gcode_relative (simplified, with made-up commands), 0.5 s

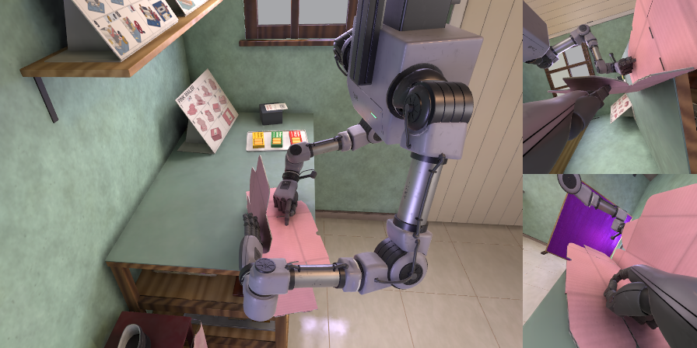R 255 -123 783, 6 40 -91, 52 77 38, 0, tips 33 78 95, 27 111 121, 5 40 64, -11 38 58, -27 36 54. L 477 134 939, 65 -68 -33, 65 73 -23, 29, tips 56 -104 74, 30 -142 99, 5 -154 102, -20 -145 98, -44 -122 86. Base. Camera 465 793 1653, -10 -81 -58, -99 15 -4

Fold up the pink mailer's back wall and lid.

T1 M100 (thumb) 0.9 1.2 -1.0
T2 G91 G1 X-78.9 Y-10.2 Z-38.6 A8.5 B1.1 C-8.1 S28.1
T2 M100 (index) -0.4 -0.9 -0.8
